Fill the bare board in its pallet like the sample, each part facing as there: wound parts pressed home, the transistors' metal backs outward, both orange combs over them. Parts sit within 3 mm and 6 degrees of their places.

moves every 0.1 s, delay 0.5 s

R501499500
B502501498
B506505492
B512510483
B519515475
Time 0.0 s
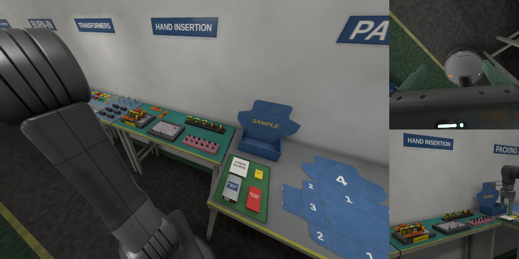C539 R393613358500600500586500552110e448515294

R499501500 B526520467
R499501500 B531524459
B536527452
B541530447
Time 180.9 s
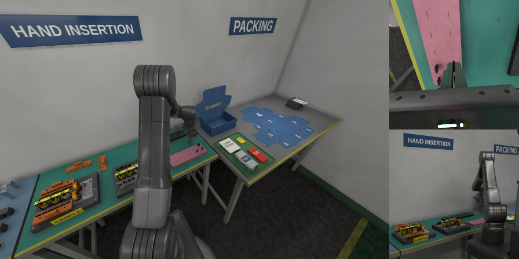C539 R490656408500600500449500586004e470533341

R450491477
R450492477500500501500
R449492478
R449493478
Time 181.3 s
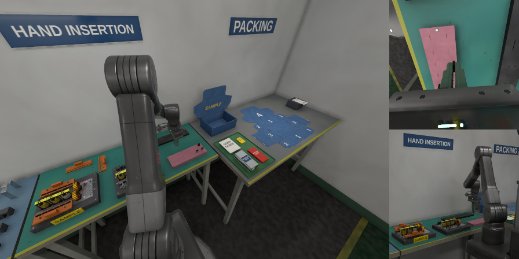C539 R468650399501600500449500586004e460527331

R449494478
R450497478
R451502478
R457513481
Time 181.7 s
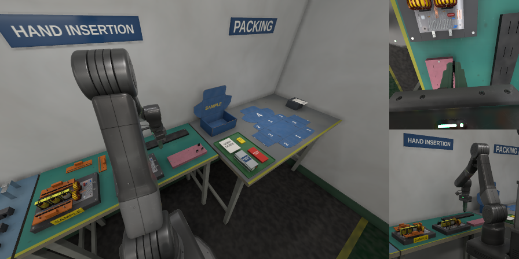C539 R446646390500600500449500586004e452523322

R466524485
R481530492
R494530497
R501523499
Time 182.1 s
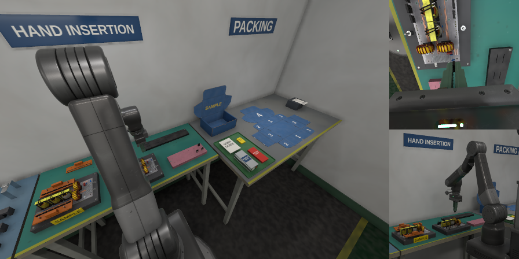C539 R424645381500600500449500586004e444523316

R502513499
R501505499
hold
hold
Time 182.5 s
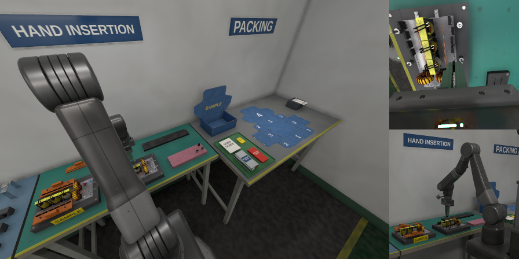C539 R412655376500600500449500586004e435528321

hold
hold
hold
R501500500
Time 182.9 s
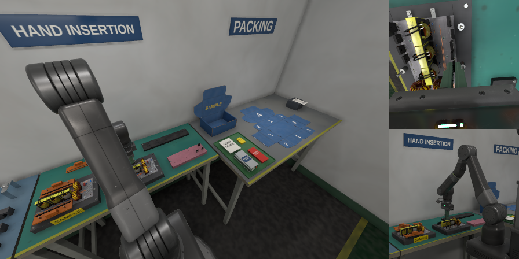C539 R412661376500600500449500586004e433529323

hold
hold
R501499499
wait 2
R501502500
R501505500
R500505499
R500504499
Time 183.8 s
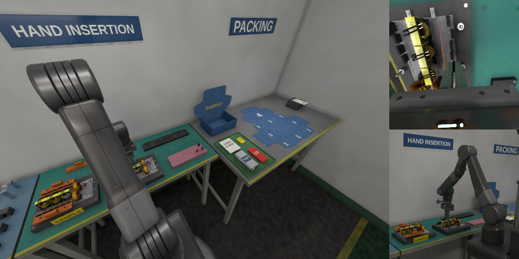C539 R412661376500600500449500586004e433529323

R501503499
R501502499
R500502499
R500503499
hold
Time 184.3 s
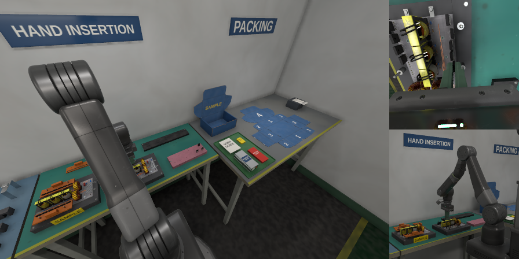C539 R412663376500600500449500586004e433530324

hold
hold
R501499499500500500510
R501499499500500500506
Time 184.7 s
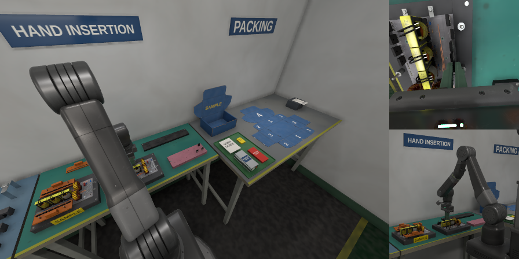C539 R412664376500600500449500586004e432531325

hold
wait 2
R500500500
R500497500
R501490499
